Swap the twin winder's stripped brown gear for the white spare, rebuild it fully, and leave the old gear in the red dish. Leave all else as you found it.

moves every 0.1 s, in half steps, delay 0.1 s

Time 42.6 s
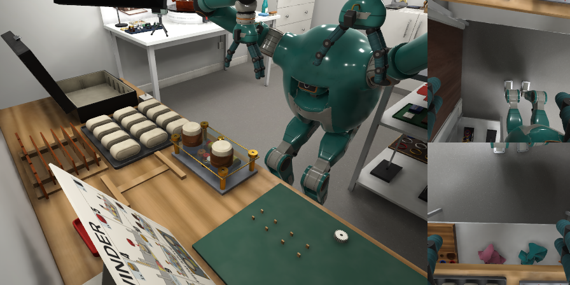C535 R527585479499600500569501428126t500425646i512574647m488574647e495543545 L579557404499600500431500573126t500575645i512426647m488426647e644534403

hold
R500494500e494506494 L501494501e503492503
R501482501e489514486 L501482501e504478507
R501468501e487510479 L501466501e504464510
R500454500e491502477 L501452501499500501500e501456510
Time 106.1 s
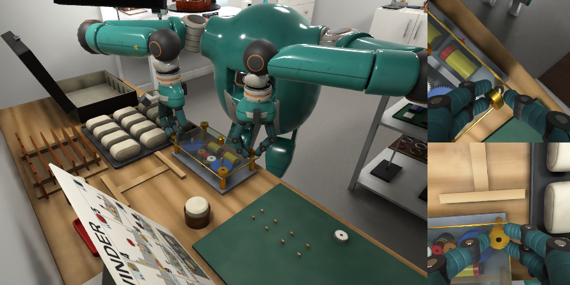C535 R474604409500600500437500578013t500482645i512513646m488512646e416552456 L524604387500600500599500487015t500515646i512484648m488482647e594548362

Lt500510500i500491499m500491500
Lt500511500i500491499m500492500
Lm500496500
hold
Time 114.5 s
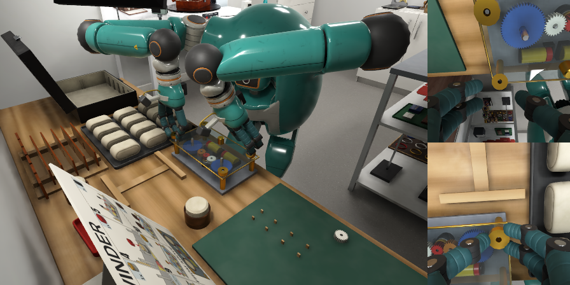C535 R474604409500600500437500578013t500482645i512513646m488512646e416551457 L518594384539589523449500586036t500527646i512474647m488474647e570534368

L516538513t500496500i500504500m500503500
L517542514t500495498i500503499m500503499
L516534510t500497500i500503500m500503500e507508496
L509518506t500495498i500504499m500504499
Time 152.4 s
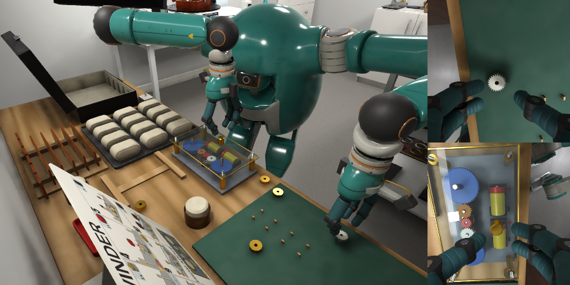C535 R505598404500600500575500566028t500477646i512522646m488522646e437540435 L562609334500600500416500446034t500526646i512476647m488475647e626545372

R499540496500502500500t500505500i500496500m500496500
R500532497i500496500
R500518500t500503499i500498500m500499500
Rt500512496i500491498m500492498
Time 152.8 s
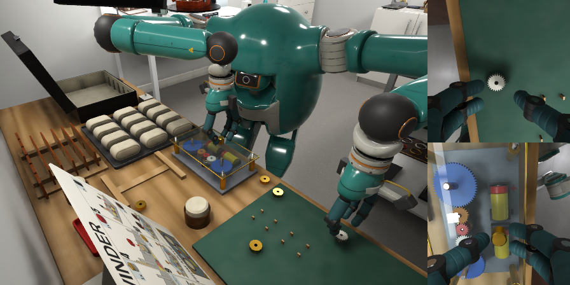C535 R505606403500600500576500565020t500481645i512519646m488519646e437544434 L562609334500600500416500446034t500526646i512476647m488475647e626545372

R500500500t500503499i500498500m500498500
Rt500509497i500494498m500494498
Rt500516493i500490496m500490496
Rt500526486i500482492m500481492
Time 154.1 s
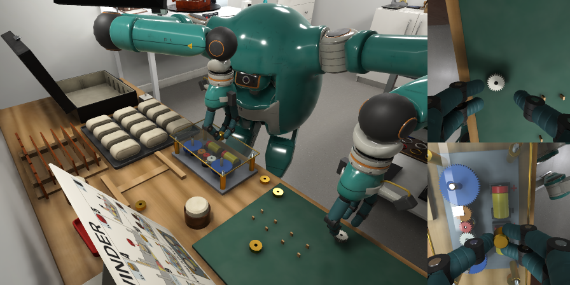C535 R505602403500600500576500565006t500488644i512512645m488509644e437543434 L562609334500600500416500446034t500526646i512476647m488475647e626545372

R500490500499500501500
hold
R500498500
R497496500e500492503
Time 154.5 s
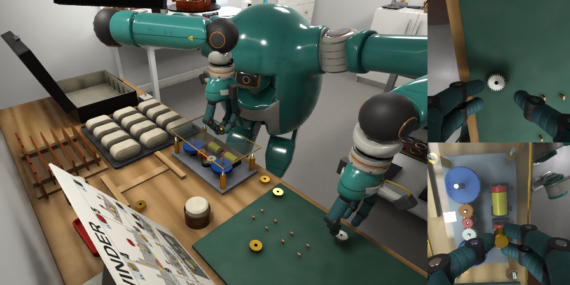C535 R505598403500600500576500565005t500488644i512512645m488509644e437541435 L562609334500600500416500446034t500526646i512476647m488475647e626545372

R483488492e490492510
R465482482e479494519
R439486471e470498527 Le497490500
R422494462e463504531
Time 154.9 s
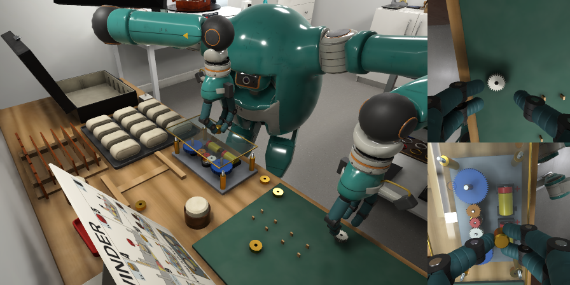C535 R501596402500600500576500565005t500488644i512512645m488509644e435540437 L562609334500600500416500446034t500526646i512476647m488475647e626545372

R412498458499502499500e462510533
R412502458e469510528
R416512457
R425532462500500500500
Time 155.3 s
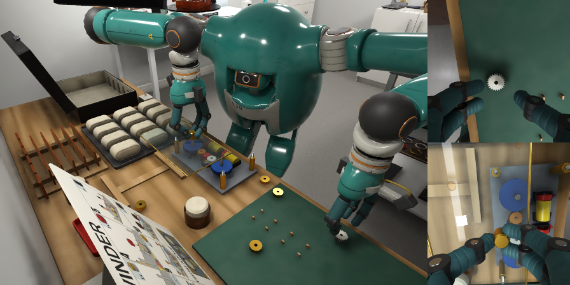C535 R483596393501600500576500564005t500488644i512512645m488509644e428541443 L562609334499600500416499446034t500526646i512476647m488475647e626543372

R450556476
R477576489
R496572496
R500554500e499520499
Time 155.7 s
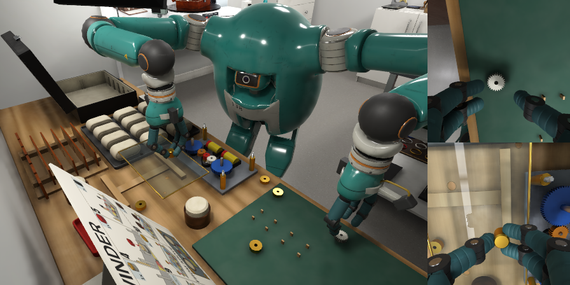C535 R472607387501600500576499565005t500488644i512512645m488509644e424549445 L562609334500600500416500446034t500526646i512476647m488475647e626543372

R500536500500502500500
R500522500
R500512500
hold
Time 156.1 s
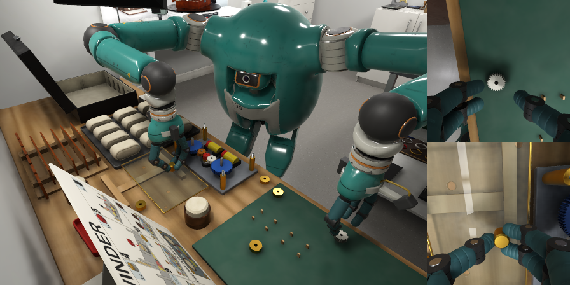C535 R472616387501600500577499564005t500488644i512512645m488509644e424552445 L562609334500600500416500446034t500526646i512476647m488475647e626543372

hold
R501502501t500514494i500489496m500492497
R500500500t500501500i500499500m500499500
R500500500t500499500i500501500m500502500
Rt500498499i500503500m500503500
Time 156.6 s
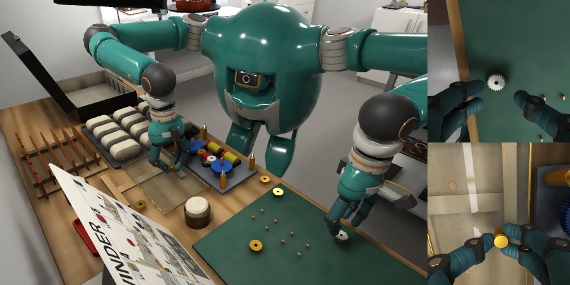C535 R472617387501600500577499564007t500487644i512513645m488509644e424553445 L562609334500600500416500446034t500526646i512476647m488475647e626543372

Rt500497499i500504500m500504500
Rt500494500i500507500m500509501
Rt500492501i500508501m500511502
Ri500505501m500508502
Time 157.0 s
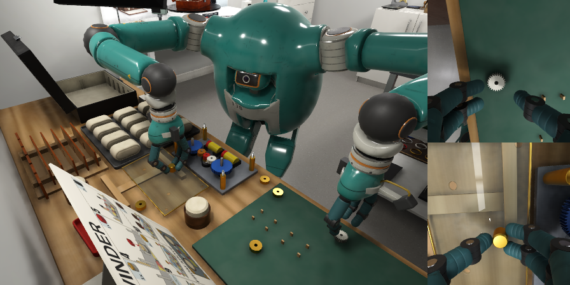C535 R472617387501600500577499564015t500483644i512517645m488514645e424553445 L562609334500600500416500446034t500526646i512476647m488475647e626543372

hold
Ri500501501
Rm500501500
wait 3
R500488500
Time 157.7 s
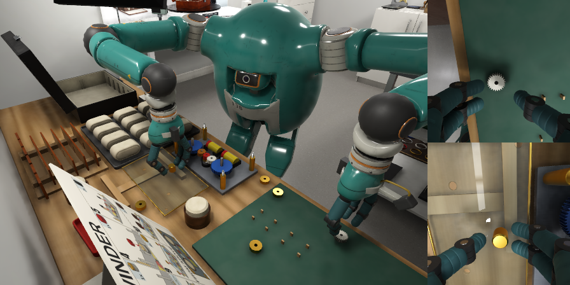C535 R472617387501600500577499564028t500477645i512523647m488522646e424553445 L562609334500600500416500446034t500526646i512476647m488475647e626543372

R500468500
R503446503500502500500
R509428506500506500500
R527428515500506500500
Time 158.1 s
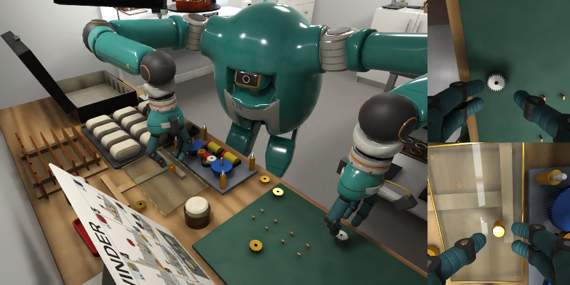C535 R473608388501600500578499563028t500477645i512522647m488522646e424550445 L562609334500600500416500446034t500526646i512476647m488475647e626543372

R553444532501506501500e513464493
R571468542501506501500e517472486
R572490543501508501500e520484483 Le501498501
R560508536500508500500e517496483 Le499506499
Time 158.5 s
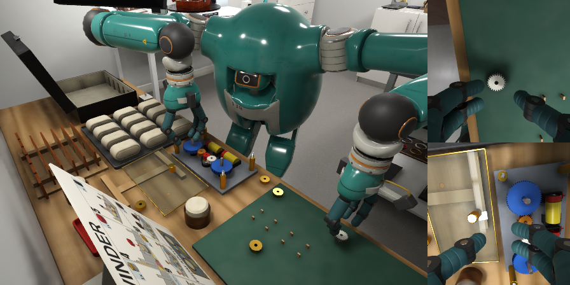C535 R484598394500600500581500559028t500477645i512522647m488522646e427543444 L562609334500600500416500446034t500526646i512476647m488475647e626543372

R538524524500506500500e511508486
R520522511500504500500e506508491
R509512503
hold
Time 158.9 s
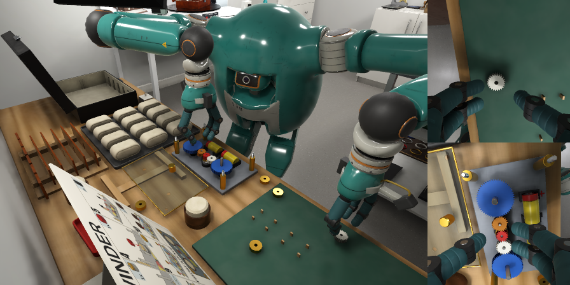C535 R492602399500600500583500556028t500477645i512522647m488522646e430543441 L562609334500600500416500446034t500526646i512476647m488475647e626544372

hold
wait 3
R497500500
hold
hold
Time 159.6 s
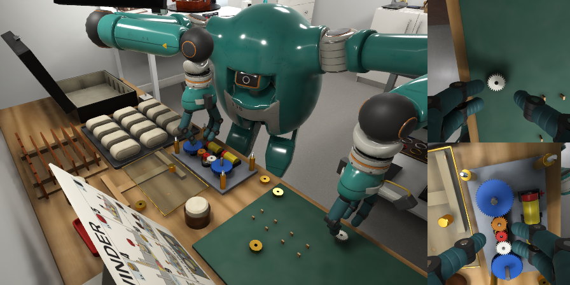C535 R492602399500600500583500556028t500477645i512522647m488522646e430543441 L562609334500600500416500446034t500526646i512476647m488475647e626544372

hold
R501524501 L504518499
R500548503t500503501i500495500m500496501 L507536499t500495500i500504500m500504500
R500554503t500504501 L507540499i500505500m500505500
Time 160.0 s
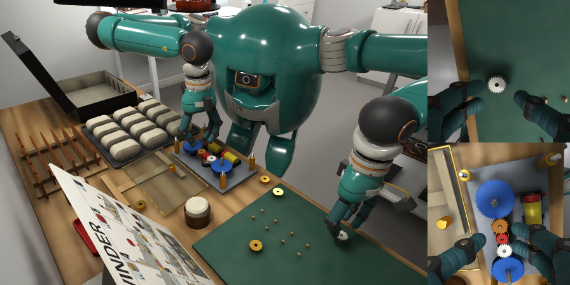C535 R491605399500600500583500556028t500477645i512522647m488522646e429544441 L562611334500600500416500446033t500526646i512476647m488475647e626544372

R500542500500502500500t500504500i500495500m500495500 L503532500t500495500i500505500m500505500
R500526500t500505500i500494500m500494500 L500518500t500495500i500505500m500505500
Rt500506500i500495500m500494500 L500508500t500495500i500505500m500505500
Ri500494500m500494500 Lt500495500i500505500m500505500
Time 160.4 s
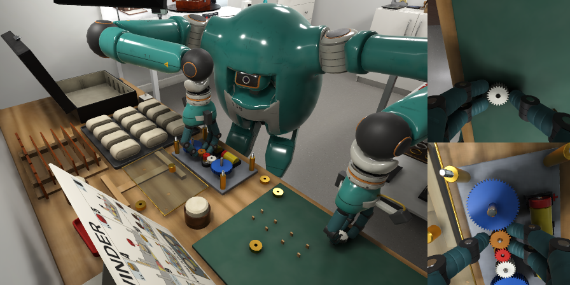C535 R491613399500600500583500555017t500482646i512516647m488517647e429549440 L563617334500600500416499446022t500520646i512481647m488481647e626546371

Rt500502499i500498499m500498499 Lt500494500i500505500m500505500
Rt500504498i500496498m500496498 Lt500494500i500505500m500505500
Rt500508496i500494497m500494497 Lt500498500i500501500m500501500
Rt500509496i500493497m500493497 Lt500495498i500503499m500503499
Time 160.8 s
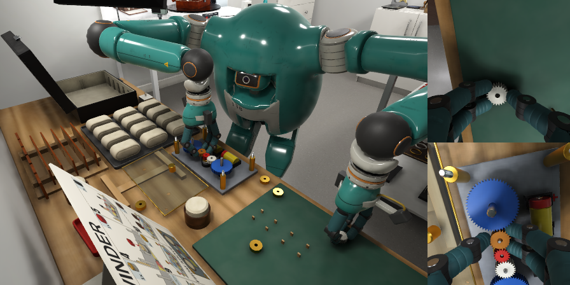C535 R491613399500600500583500555015t500483646i512515647m488515647e429549440 L563616334499600499416499446015t500517647i512484647m488485647e626546371

Ri500493497m500492497 Lt500492496i500506497m500505497
Ri500493498 Lt500490496i500508497m500507497
hold
hold
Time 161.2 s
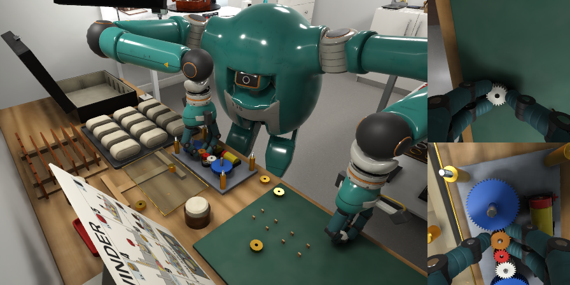C535 R491613399500600500583500555014t500484645i512514646m488515647e429549440 L563617334499600500416499446014t500516646i512485647m488486646e627546371

hold
R500492500
R500484500 L501498501
R500480500 L501476501
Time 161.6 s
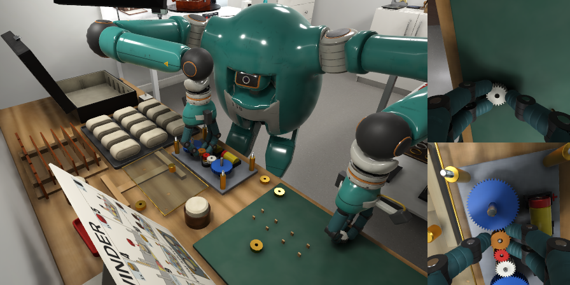C535 R491612399500600500583500555014t500484645i512514647m488515647e429549440 L563617334500600500416499446014t500516646i512485647m488486646e626546371

R499476499 L499448501
R493456493 L486424511
R480438480e499464510 L469416526e496484501
R456448454499506499500e496472513 L444440548e474480492
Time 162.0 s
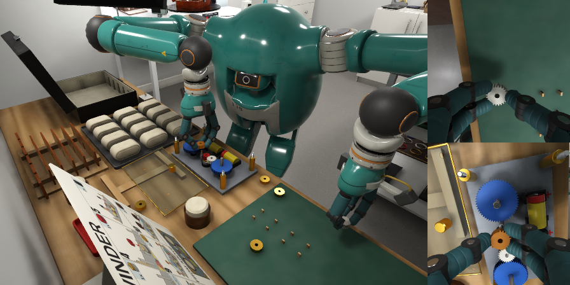C535 R490604398500600500583500555013t500484645i512514647m488515647e429546441 L561605336499600500416499446013t500516646i512485647m488486646e627544372

R433470428496514496500e492492511 L423468570e453484482
R419488417491524494500e489506511 L411488578501500499500e443490478
R415498416489534494500e489510509 L410498580e436496476
R417500416487540496500e494508503 L411500581e429494478
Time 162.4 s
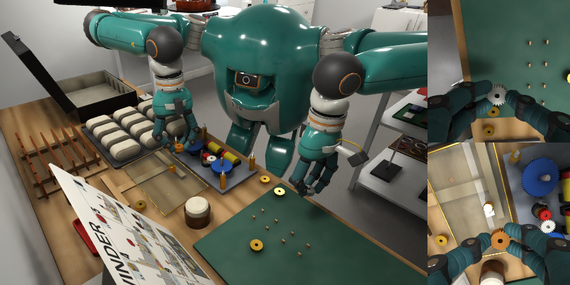C535 R476598383503600496590499544013t500484645i512514647m488515647e427543443 L545598350500600500416500446013t500516646i512485647m488486646e619541369

R420502416486540497500 L411500581e422496479
R420500416484540499500 L411500581e415492484
R420502416484540499500 L411500581500500500500
R417502416484540499500 L413500580
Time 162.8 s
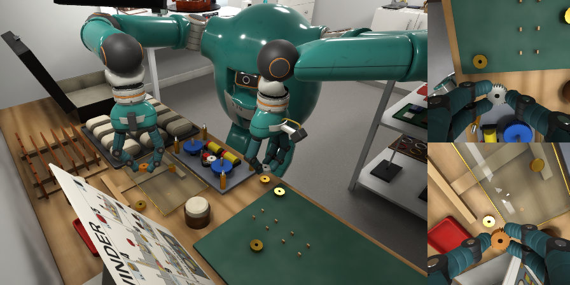C535 R458598364502599485599500515013t500484645i512514647m488515647e428545442 L525598368500600500416500446013t500516646i512485647m488486646e602539365

R420506416484538499500 L411500578
R430524425484538502500 L411500578
R443542438486538503500 L411500578500500500500
R467554462487534504500e510522487 L416506577e395494520
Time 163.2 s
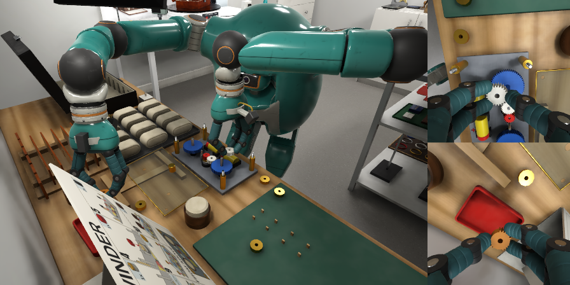C535 R442602348497597475599500487013t500484645i512514647m488515647e433549437 L506598385500600500416500446013t500516646i512485647m488486646e580539364

R490552485489526503500 L423512570
R501534499493514501500 L447526548
L472536526
L490526507
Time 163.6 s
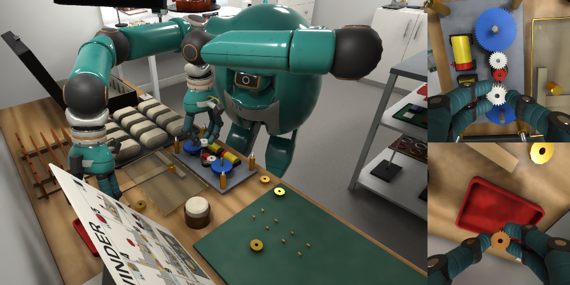C535 R439610344492595470596499471013t500484645i512514647m488515647e433553436 L492602398501600500416500446013t500516646i512485647m488486646e561539369

hold
hold
L501500501
R500504500
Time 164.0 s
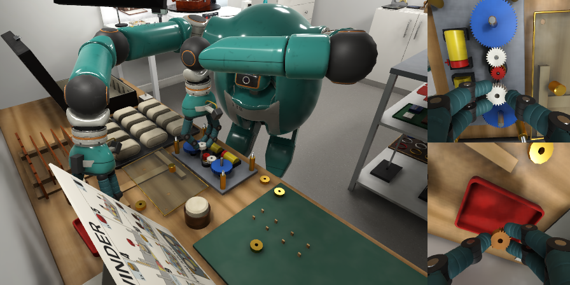C535 R439610344491595470596500471013t500484645i512514647m488515647e433553436 L491604399500600500416500446013t500516646i512485647m488486646e559541369

R496520501 L499504499500506500500
R490538504501502501500 L496508499500510500500
R490542504 L496508499500508500500
R496534501 L499508499
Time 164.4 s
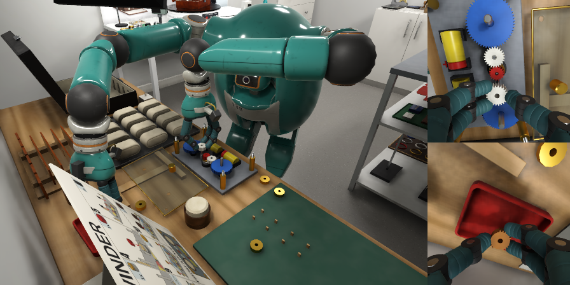C535 R438615345491595471596500471013t500484645i512514647m488515647e433555436 L491606399500600500414500450013t500516646i512485647m488486646e559541369

R500520500 L500510500
L501514501
L500514500i500509497
L500514500
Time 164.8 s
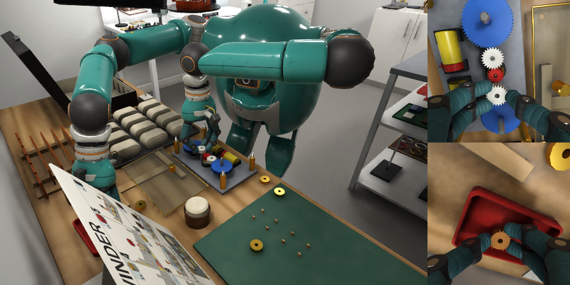C535 R437619345491595471596500471013t500484645i512514647m488515647e432558436 L491608399500600500413500450013t500516646i512485647m488486646e559543369

hold
hold
hold
hold
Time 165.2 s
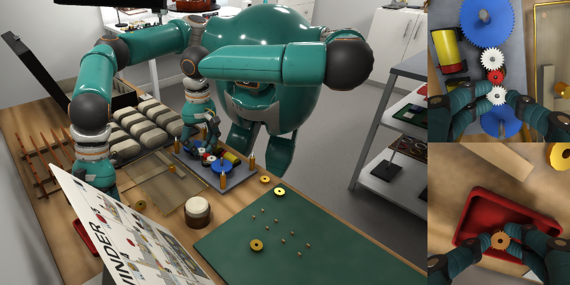C535 R437619345491595471596500471013t500484645i512514647m488515647e432558436 L491609399500600500413500450013t500516646i512485647m488486646e559544369

Rt500506498i500495498m500495498 Lt500494498i500506498m500504499
Rt500502500i500499500m500498500 Lt500498500i500502500m500501500
Rt500499500i500501500m500501500 Lt500501500i500499500m500499500
Rt500498500i500502500m500502500 Lt500502500i500498500m500498500
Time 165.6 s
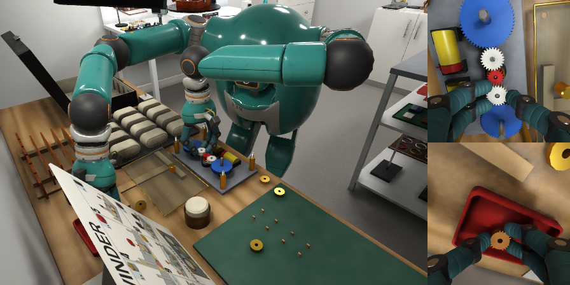C535 R437619345491595471596500471015t500483645i512514647m488515647e433558436 L491609399500600500413500450015t500517646i512484647m488485647e559544369

Rt500497500i500504500m500504500 Lt500503500i500496500m500496500
Rt500496500i500506500m500506500 Lt500504500i500495500m500495500
Rt500494500i500508500m500506500 Lt500505500i500494500m500494500
Rt500497500i500507500 Li500496500
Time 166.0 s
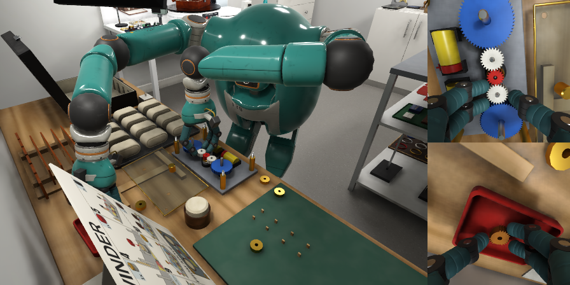C535 R437619345491595471596500471023t500479646i512518647m488520647e433558436 L491609399500600500413500450023t500520646i512480647m488481647e559544369

Ri500503500
hold
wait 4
R500494500
R500474500
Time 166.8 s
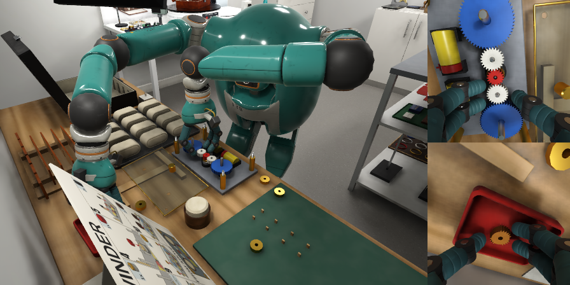C535 R437619345491595471596500471029t500477646i512523646m488523647e433558436 L491609399500600500413500450029t500523646i512477647m488478647e559544369

R500450500500496500500 L500494500t500503500i500498500m500497500
R503426503504484499500 L500474500
R510414513508474497500e506454500 L501454493500496500500
R531422537510466499500e489456517 L513446467500482500500
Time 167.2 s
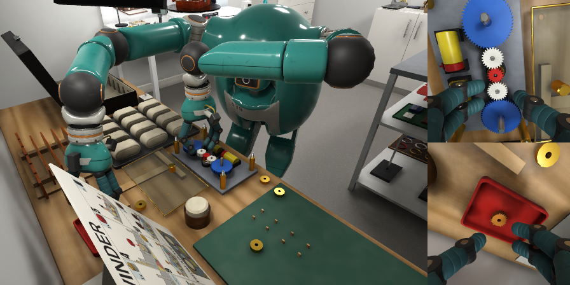C535 R438607345494596472598500478029t500477646i512523646m488523647e433553436 L491606398500600500413500450033t500526646i512476647m488476647e559543369

R550446563511462500500e472468531 L524450439500466500500
R563474579513460499500e466476537 L533470418500452500500
R567490583513462499500 L539486404500442500500
R570502586514462500500 L542500398500440500500
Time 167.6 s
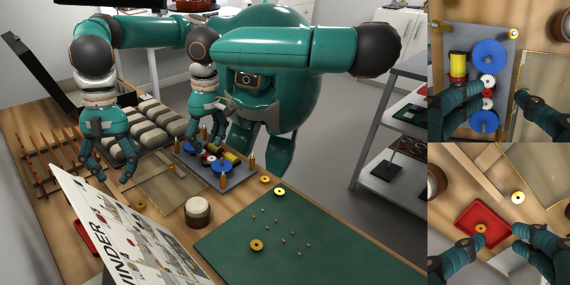C535 R449597359501598479600500506029t500477646i512523646m488523647e428545442 L496597385500600500431500428034t500526646i512475647m488475647e567537367

R571502584514460503500 L542500398499440499500
R571504584514460503500 L542500398499440499500
R570510583514460503500e489496511 L542500398499440499500
R560526573513462504500e496500504 L542500398500440500500
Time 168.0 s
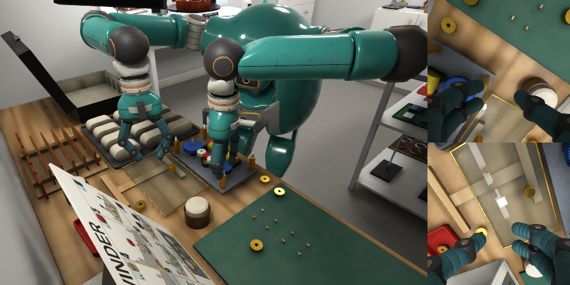C535 R464597378503599489594501534029t500477646i512523646m488523647e424544447 L506597362500600500469500405034t500526646i512475647m488475647e579538365

R547542558511462506500e501510496 L542500398499440501500
R527550530511462506500e508522483 L542504398497440500500
R509546508511464506500e511522480 L538510402499440499500e511502500
R500528500509478503500e508514486 L532528416499440499500
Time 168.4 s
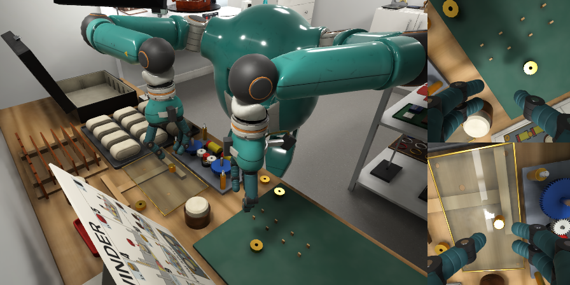C535 R472606388501600498580501559029t500477646i512523646m488523647e424546447 L515598341500600501514501401034t500526646i512475647m488475647e585540364

R501508499e503500497 L524540436497440500500
R501504501500500500500 L517556466499440499500
L504542487497446500500
L501532501499468499500
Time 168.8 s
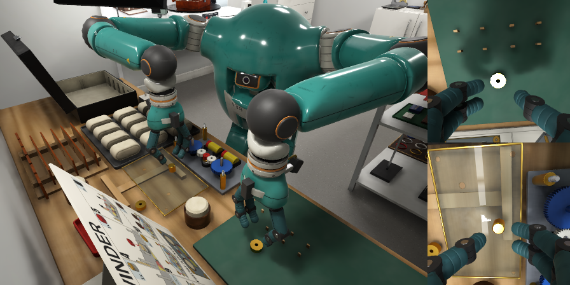C535 R473608388500600500577500564029t500477646i512523646m488523647e425547445 L519606329500600500556500417034t500526646i512475647m488475647e585543363

hold
hold
L500500500
R500504500
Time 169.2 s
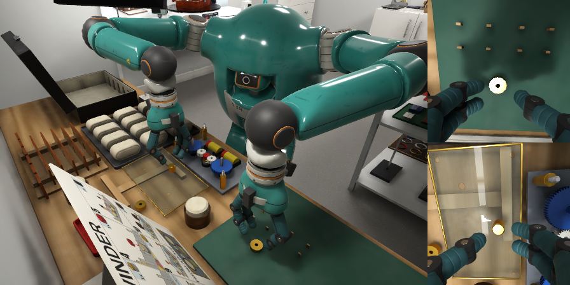C535 R472608388500600500577500564029t500477646i512523646m488523647e425548445 L519609329501600500563500423034t500526646i512475647m488475647e585544363

R500522500
R500540500t500505500i500495500m500494500
R500542500
R500534500i500495500
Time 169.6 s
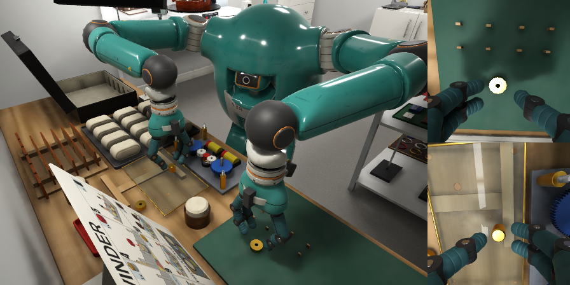C535 R472614388500600500577500564025t500479646i512521647m488521647e424550445 L519609329500600500563500422034t500526646i512475647m488475647e585544363

R500518500t500508497i500494498m500493498
R501506501t500501500i500499500m500499500
Rt500499500m500499500
R500500500i500497501m500496501
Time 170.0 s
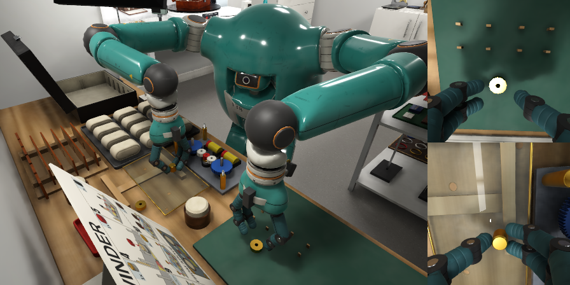C535 R473617388500600500577500564014t500484645i512516646m488515646e424552445 L519609329500600500563500422034t500526646i512475647m488475647e585544363

hold
Ri500496500m500496500
Ri500495500m500495500
Ri500495500m500499500
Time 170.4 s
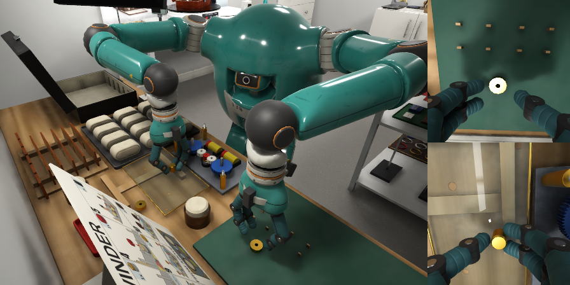C535 R473617388500600500577500564014t500482645i512513646m488512647e424552445 L519609329500600500563500422034t500526646i512475647m488475647e585544363

hold
Ri500498500
Rt500512496i500491496m500490496
Rt500523489i500483491m500482491
Rt500525487i500480490m500479490
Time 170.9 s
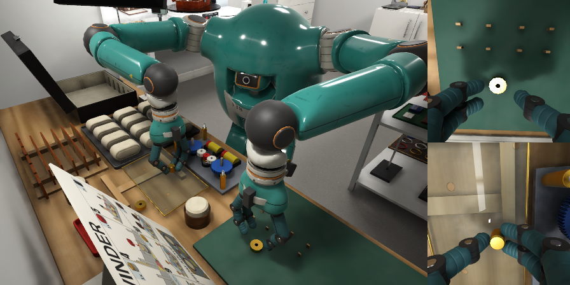C535 R473617388500600500577500564010t500482645i512510647m488510646e424552445 L519609329500600500563500422034t500526646i512475647m488475647e585544363

R500496500
R500490500t500524488
R500484500t500524487i500480490m500480490
R500480500t500525487
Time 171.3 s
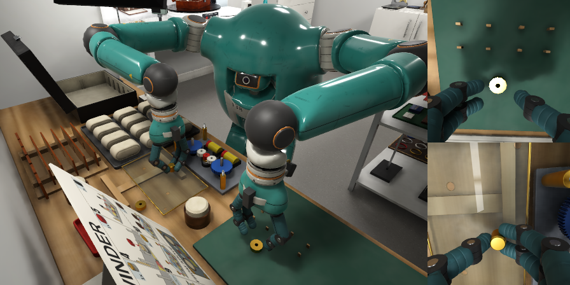C535 R472616388500600500577500564006t500485644i512508646m488508646e424552445 L519609329500600500563500422034t500526646i512475647m488475647e585544363

R501474499
R501466499t500527485i500478488m500478488
R501472501
R500486503i500478489
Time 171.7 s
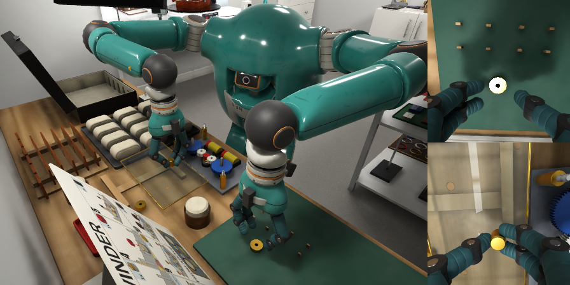C535 R473611388500600500577500564006t500485644i512508646m488507646e424550445 L519609329500600500563500422034t500526646i512475647m488475647e585544363

R500496500
hold
hold
R501482501
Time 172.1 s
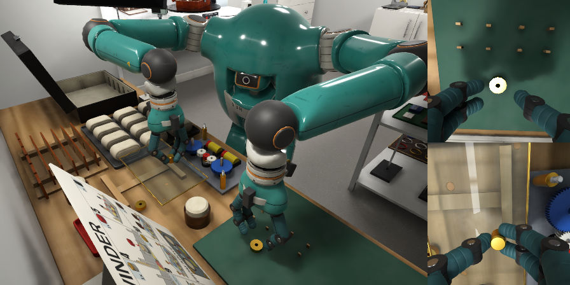C535 R472609388500600500577500564006t500485644i512508646m488507646e424549445 L519609329500600500563500422034t500526646i512475647m488475647e585544363

R503456503
R523444511e507464499
R551450525
R577466536499498501500
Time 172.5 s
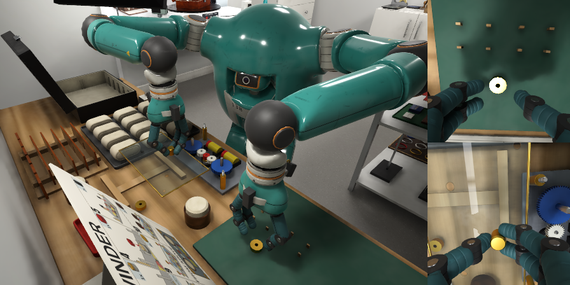C535 R474602389500600500577500564006t500485644i512508646m488507646e425545445 L519609329500600500563500422034t500526646i512475647m488475647e585544363

R587484543497498503500
R591496545499498504500
R591500545499498504500
R577504539497498503500e538486470
